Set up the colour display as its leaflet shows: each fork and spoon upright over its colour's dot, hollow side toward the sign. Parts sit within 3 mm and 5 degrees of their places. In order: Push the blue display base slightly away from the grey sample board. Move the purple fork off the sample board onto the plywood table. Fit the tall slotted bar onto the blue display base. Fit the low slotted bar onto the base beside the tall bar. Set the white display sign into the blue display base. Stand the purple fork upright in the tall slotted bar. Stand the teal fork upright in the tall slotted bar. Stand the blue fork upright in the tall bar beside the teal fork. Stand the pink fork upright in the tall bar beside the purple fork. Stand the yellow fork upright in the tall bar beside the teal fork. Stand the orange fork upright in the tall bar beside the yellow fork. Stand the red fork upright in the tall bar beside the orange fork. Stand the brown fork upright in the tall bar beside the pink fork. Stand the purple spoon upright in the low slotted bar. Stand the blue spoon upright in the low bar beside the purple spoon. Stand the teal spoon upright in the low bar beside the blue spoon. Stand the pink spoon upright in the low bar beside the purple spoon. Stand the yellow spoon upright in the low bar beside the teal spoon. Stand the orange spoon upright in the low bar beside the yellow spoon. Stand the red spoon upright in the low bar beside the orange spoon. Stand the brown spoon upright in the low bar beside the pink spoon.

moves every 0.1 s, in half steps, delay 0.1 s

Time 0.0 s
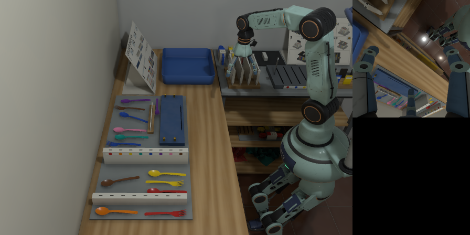C541 R582721604500600499517499401142t500418647i571541647m429541647e632631539

hold
R500494500
R499478499e500480500
R497460500e501460501
R494452500e500448503
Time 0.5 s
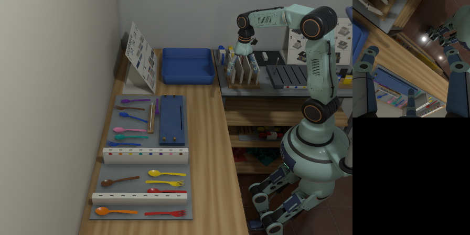C541 R582717604500600499517499401142t500418647i571541647m429541647e633629539

R497460500500500500500e502450504
R503472500e500452506
Re497470506
hold
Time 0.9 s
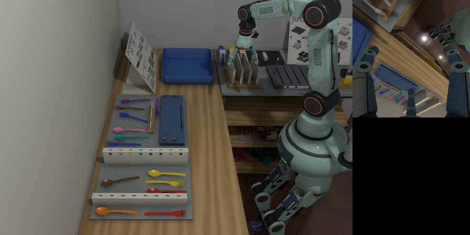C541 R582709604499600499517500401142t500418647i571541647m429541647e633619540

R503504500
R504496501500500500500
hold
hold
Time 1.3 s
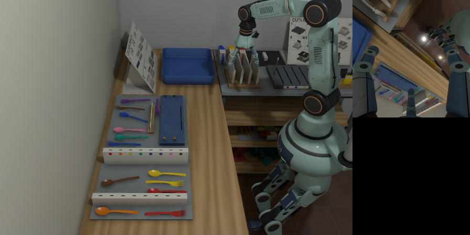C541 R582710604500600499517499401142t500418647i571541647m429541647e633617540

B502503498
B504508496
B507514492
B510519489
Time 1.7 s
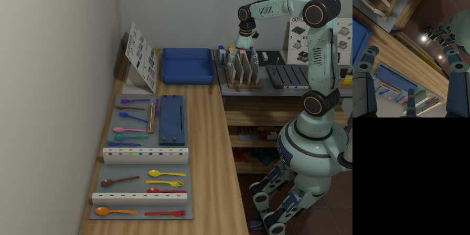C541 R582710603500600499516499401142t500418647i571541647m429541647e632617539

B513524486
B516528484
B518532481
R500500497 B518534480
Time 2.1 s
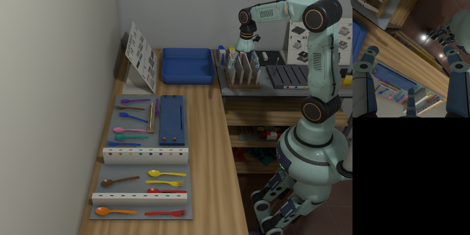C541 R581710594500600499512499401142t500418647i571541647m429541647e629617529

B519535479
B519535480
B519534480
B518532481
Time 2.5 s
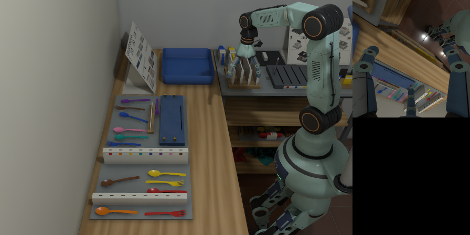C541 R580710581500600499506499400142t500418647i571541647m429541647e624617514

B516529482
B514526485
B511522488
B509516491
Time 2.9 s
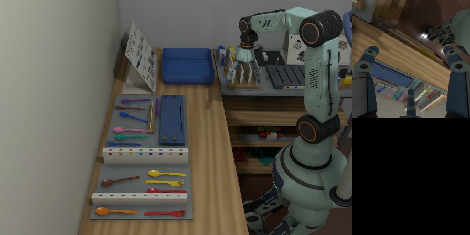C541 R578710571500600499501499400142t500418647i571541647m429541647e618617502

B506511493
hold
hold
hold
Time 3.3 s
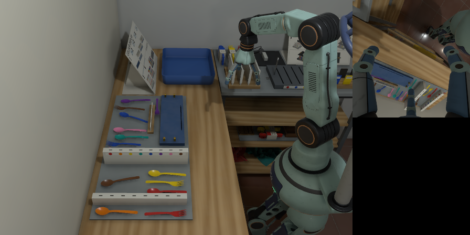C541 R577710568500600500499500400142t500418647i571541647m429541647e616617497

hold
hold
hold
hold
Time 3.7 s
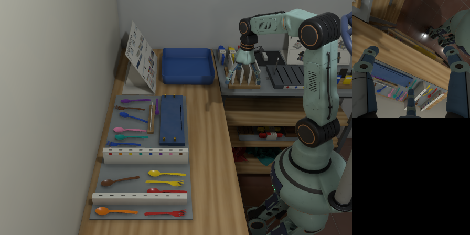C541 R578710569500600499499499400142t500418647i571541647m429541647e616617497

hold
hold
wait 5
R487506496497510497500t500503500i497498500m503498500
R471514492494524497500t500512500i490494500m510494500
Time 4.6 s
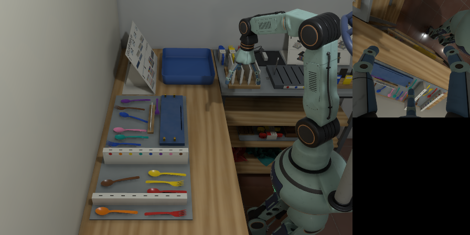C541 R577710568500600499498499400142t500418647i571541647m429541647e616617497

R449526488491540495500i490494500m510494500
R430534484490554490500t500510500i491495500m509495500
R413542479490564488500t500507499i491495499m509495499
R400548475491570486500t500506500i491495500m509495500
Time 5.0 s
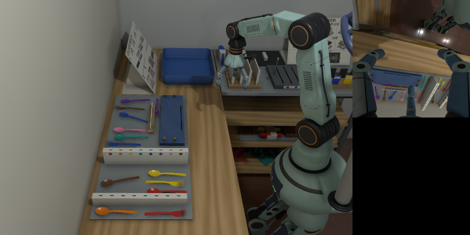C541 R565716565505600492465494406121t500431647i559534647m441534647e610620503

R394550472495572485500t500505500i490495500m509495500
R391552470498574485500t500506500i490494500m510494500
R393552468501572484500t500507500i490494500m510494500
R393554465505574486500t500508500i490494500m510494500
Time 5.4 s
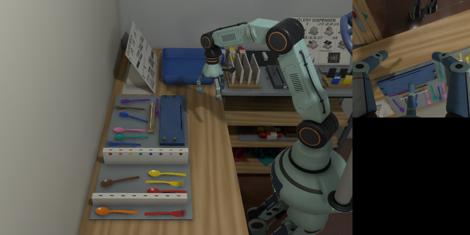C541 R546725560510598485426497432102t500437647i549529647m450529647e594629512

R394552464509574487500t500508500i490494497m510494497
R396552465512572487500t500508500i490494493m510494493
R398552465514572488500t500508500i493496494m509495492
R400550467515574492500t500508500i495497494
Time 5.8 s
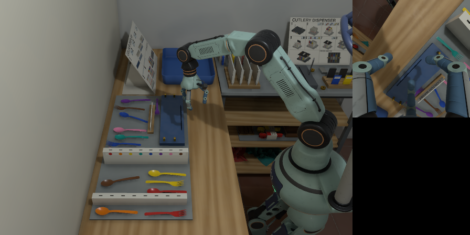C541 R520738552515598485402513487073t500448647i535520643m465520642e578642515

R400550464515574495500t500512494i498499497
R398550462518574498500i499500500
R395552463520572502500t500507500i492496497m507496497
R394552461519570506500t500500501i500500499m500501500
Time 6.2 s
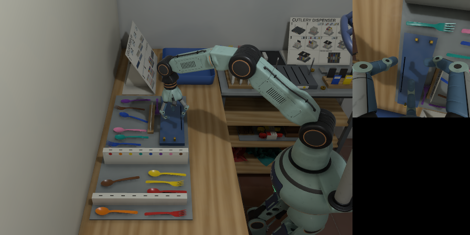C541 R498749544513599490411516542059t500461642i532519639m468518638e564657513

R398552460517568511500t500503497i499499499m501499499
R407552459515562514500t500508494i495497498m506497498
R428554466510548512500t500501496i502501501m498501501
R450552478506534511500t500499498
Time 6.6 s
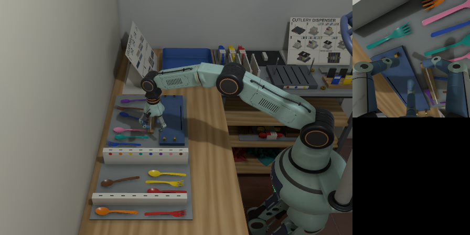C541 R476761535504600498440504580049t500466639i528516637m473516637e553673508

R474544490503518508500
R491536497502506504500
R497520500
hold
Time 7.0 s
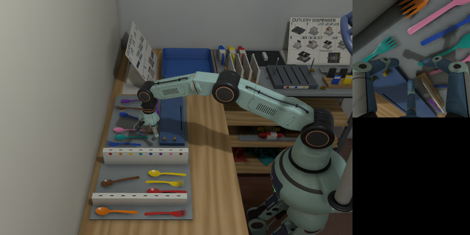C541 R472769533500600500450500586056t500464638i531518638m469518638e550680507

hold
hold
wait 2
R507506501500496500500t500497503i506503506m495503506
R511512502500494500500t500493508i506504508m494504508
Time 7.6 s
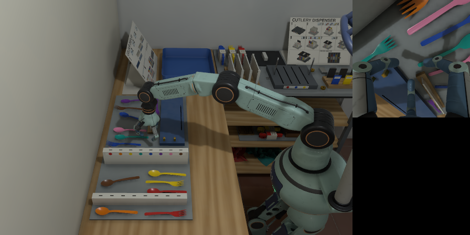C541 R471770533500600500450500586057t500464638i531518639m469518639e550681507

R509516503
R503518500500498500500i502501503m498501503
R500520500
R500520500
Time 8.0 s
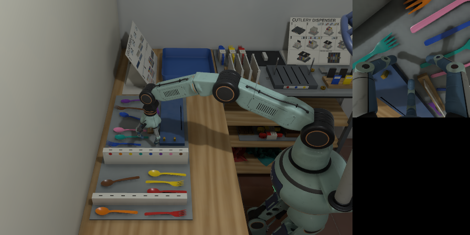C541 R473773534500600500447500585071t500457646i538522646m462522646e550680507

R500518500
R500514500
R499508499
hold
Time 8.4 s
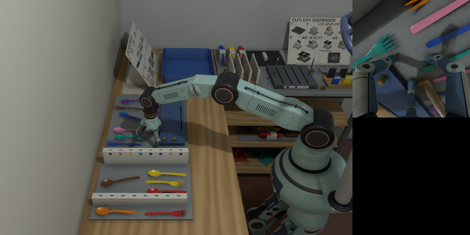C541 R473777534500600500447500585071t500456646i538522646m462522646e549682507

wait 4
R500504500
R500510500
R500516500
R500520500
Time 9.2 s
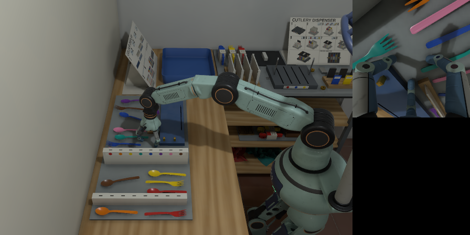C541 R473777533500600500447500585071t500456646i538522646m462522646e549683507

R500524500
R501526501
R503526500
R506528500
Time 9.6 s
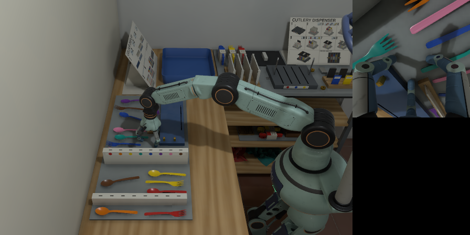C541 R473778533500600500447500585072t500456646i538522646m462522646e549683507

R511528500
R514528500
R517528499i499499500
R518528501i497498500
